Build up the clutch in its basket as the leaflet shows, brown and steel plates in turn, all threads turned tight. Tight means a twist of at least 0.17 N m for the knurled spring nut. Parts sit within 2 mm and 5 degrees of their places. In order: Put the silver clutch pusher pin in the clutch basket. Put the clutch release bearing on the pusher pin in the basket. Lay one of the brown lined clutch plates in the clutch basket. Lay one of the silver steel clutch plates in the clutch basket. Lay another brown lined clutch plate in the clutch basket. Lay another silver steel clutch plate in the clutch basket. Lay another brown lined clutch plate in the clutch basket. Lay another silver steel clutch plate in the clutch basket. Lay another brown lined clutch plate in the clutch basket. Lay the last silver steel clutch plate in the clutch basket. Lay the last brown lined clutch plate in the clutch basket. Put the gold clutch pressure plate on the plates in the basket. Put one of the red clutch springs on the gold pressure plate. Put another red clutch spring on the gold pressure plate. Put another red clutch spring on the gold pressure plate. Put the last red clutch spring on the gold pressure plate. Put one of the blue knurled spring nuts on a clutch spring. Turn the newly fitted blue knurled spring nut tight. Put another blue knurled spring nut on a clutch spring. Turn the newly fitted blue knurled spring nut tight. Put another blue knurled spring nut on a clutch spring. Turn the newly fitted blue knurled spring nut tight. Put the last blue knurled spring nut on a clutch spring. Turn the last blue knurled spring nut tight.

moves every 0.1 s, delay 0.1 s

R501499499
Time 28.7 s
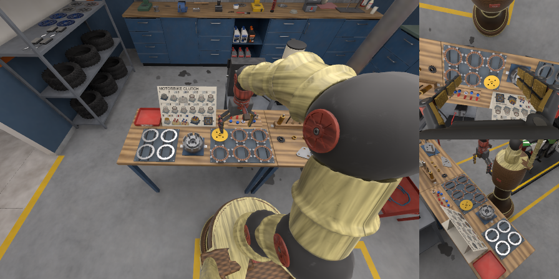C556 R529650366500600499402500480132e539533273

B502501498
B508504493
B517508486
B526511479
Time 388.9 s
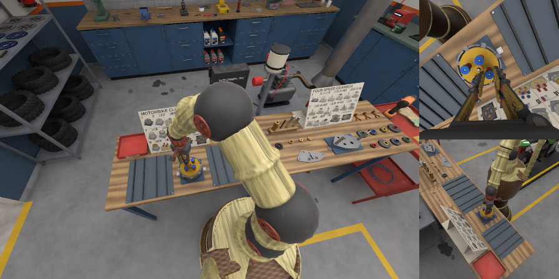C556 R462704348501600500409501542021e505552297

R502498500500552501500
R501498499500552501500
R500498499500545500500
R501498499500534500500
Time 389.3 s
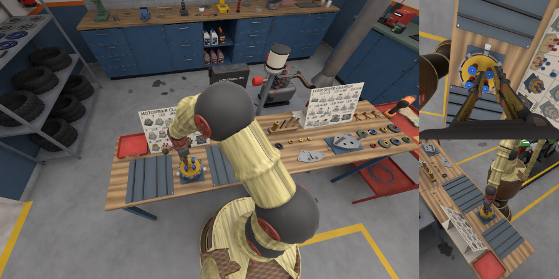C556 R462704348500600500460500592021e505552297

R502499499500523500500
R502499499500515500500
R502499499500509500500
hold
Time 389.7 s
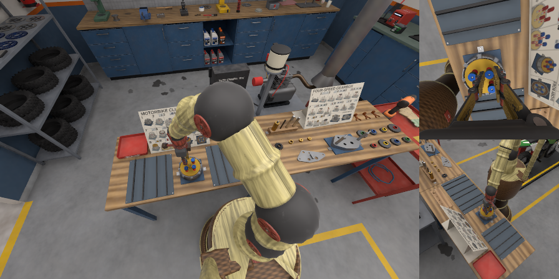C556 R462704348500600500495500600021e505552297

hold
R500498499500501500510
R500498499500501500506
hold
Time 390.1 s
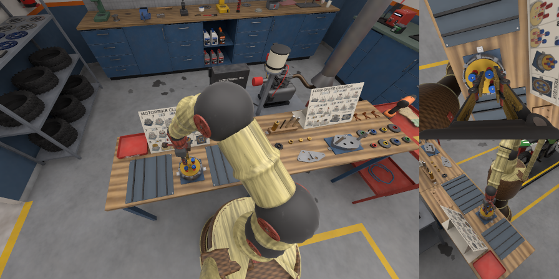C556 R462704348500600500498500600021e505552298

hold
hold
hold
hold
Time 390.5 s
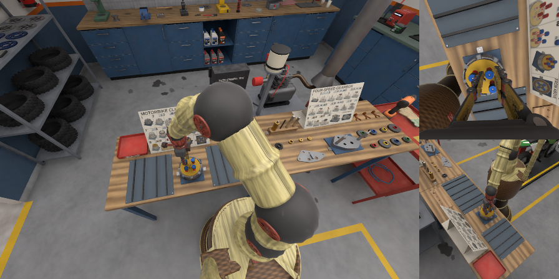C556 R462704348500600500498500600027e505552297

hold
R503491499
R504484500500497500500
R507484501501482501500
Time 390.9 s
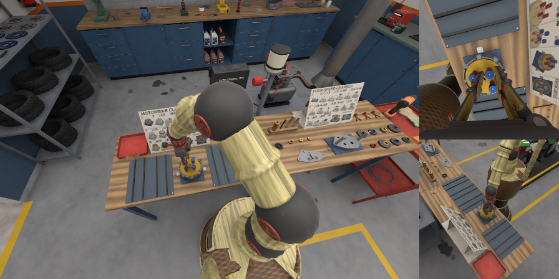C556 R462703347500600499499501600027e506552297

R511491501500464500500
R513497501500454500500
R512499502500451500500
R511499502500450500500
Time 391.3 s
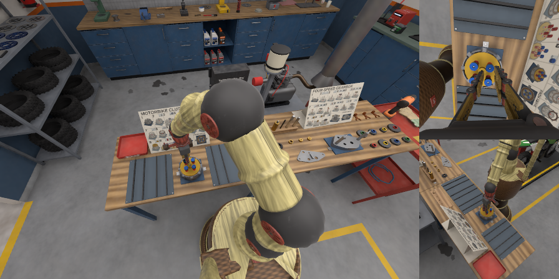C556 R465699349500600500458500591027e509550296

R511498501501450499500
R512498501501450499500
R512499501500452500500
R512503501500461500500
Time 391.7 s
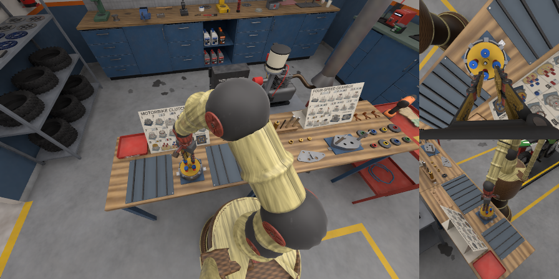C556 R470699349500600500409500541027e511549295

R510507501500472500500
R507509500500484500500
R503509500
R501505499
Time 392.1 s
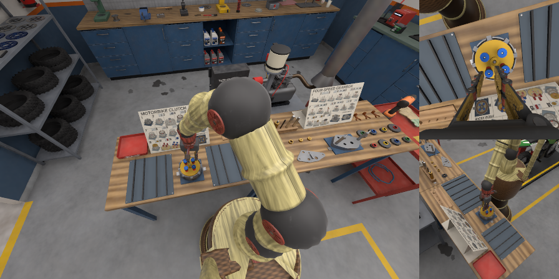C556 R473702350500600499400500499027e511550297

hold
hold
R502498499
R502499500500500500485
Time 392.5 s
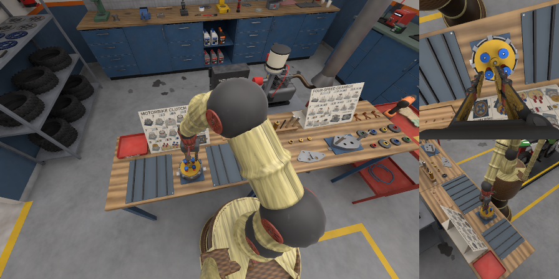C556 R473704350500600499400500498027e511551298

hold
hold
R501498499
hold
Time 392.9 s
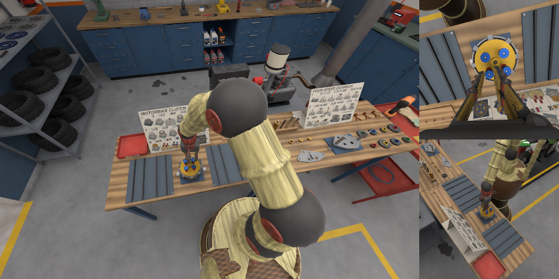C556 R473704350500600499400500498022e511551298

hold
hold
hold
R501498499500503500500
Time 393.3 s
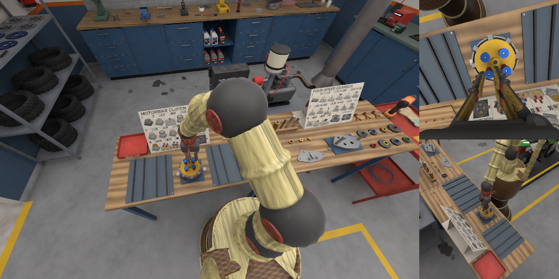C556 R473704350500600499400500498021e511551298

R501498499500520500500
R501498499500539500500
R501498498500549500500
R500498499500551500500
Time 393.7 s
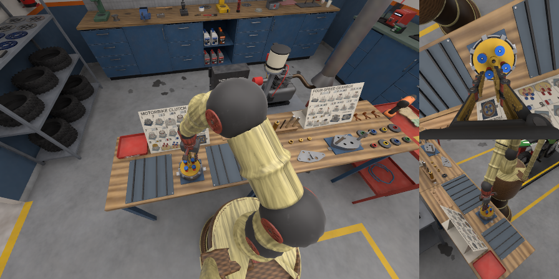C556 R473704350500600500403500524021e511551298

R500498499500552501500
R501498500500552501500
R502498500500552501500
R502498500500550500500
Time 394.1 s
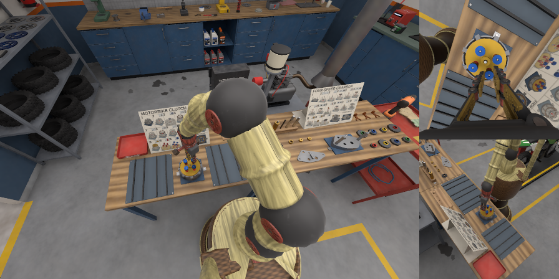C556 R473704350500600499443500582021e511551298

R502498499500541500500
R500498499501528500500
R500498500501518500500
R501498500500511500500
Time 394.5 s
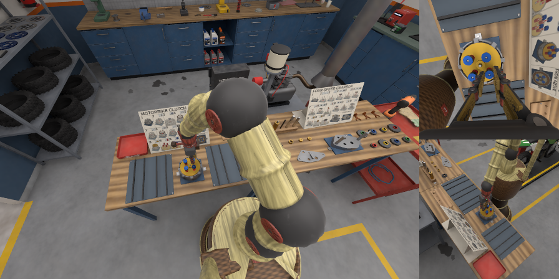C556 R473704350500600500497500600021e511551298

hold
R501498500500502500500
hold
hold
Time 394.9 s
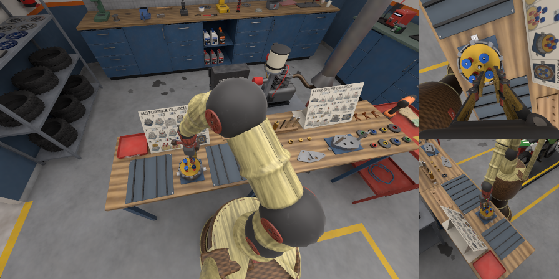C556 R473704350500600499506501600021e511551298

R501498500500500501510
R501498500501500501506
hold
hold
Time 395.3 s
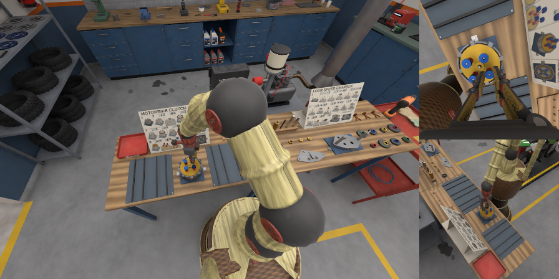C556 R473704350500600500507500600021e511551298

R501498500500500500500
hold
R502497498
R502492498
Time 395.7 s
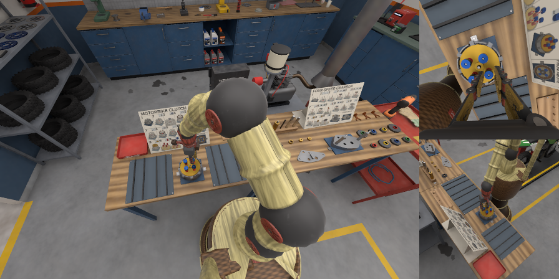C556 R473704350500600500507500600027e511551298

R501488498
R501486499
R501488499
R501492500
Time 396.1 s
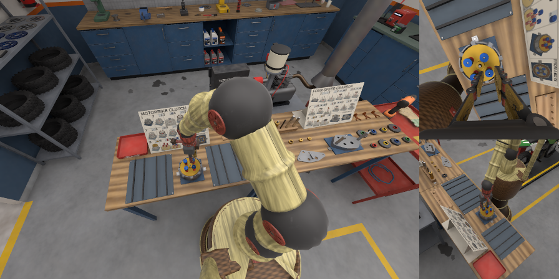C556 R473700350500600500507500600027e512549296

hold
hold
hold
R502490498500500500540
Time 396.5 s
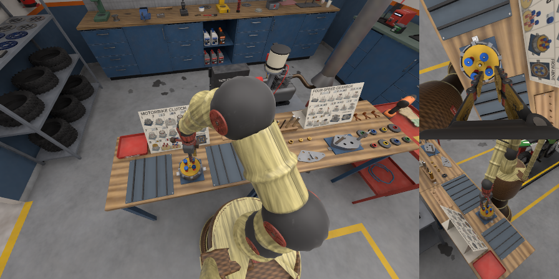C556 R473699350500600500507500600027e513548295

R502480498500500500540
R501466495500500500540
R499458490500500500540
R497454482500500500540
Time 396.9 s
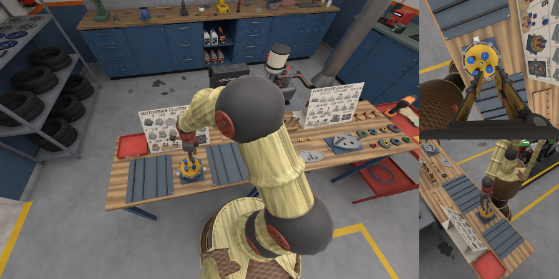C556 R473692349500600500507500600032e515545291

R497457475500500500540
R496462475500500500540
R497469477499500500540
R498477483499500500540
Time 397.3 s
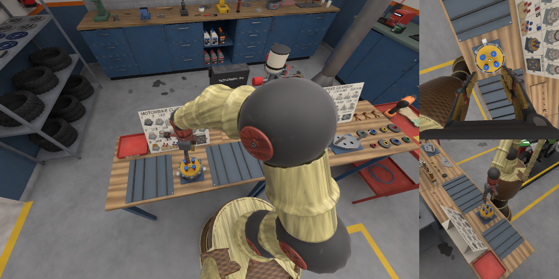C556 R471675341500600501507499600065e523538278

R499485488499500500540
R499492494499500500540
R501496497499500500540
hold
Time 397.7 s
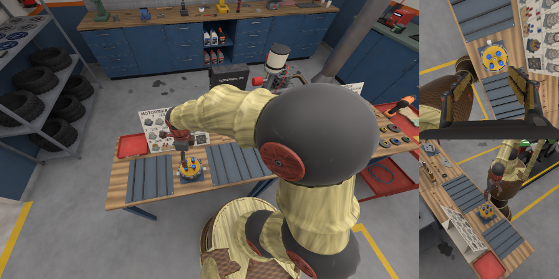C556 R470668337500600500507500600101e526535273

hold
R501498499
hold
hold
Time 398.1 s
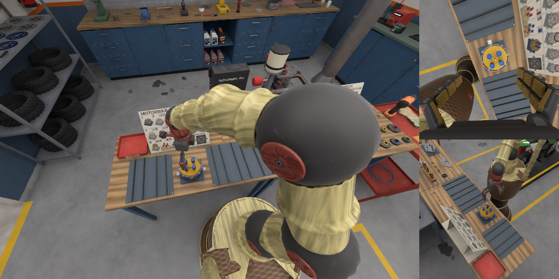C556 R470668336500600500507500600132e526535273

hold
hold
hold
hold
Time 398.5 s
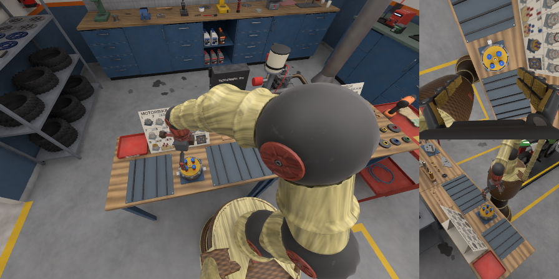C556 R470668336500600500507500600132e526535273

hold
hold
hold
hold
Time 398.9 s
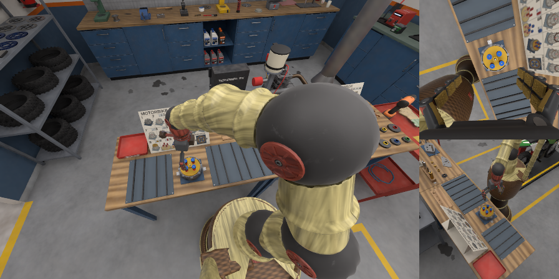C556 R470668336500600500507500600132e526535273

done
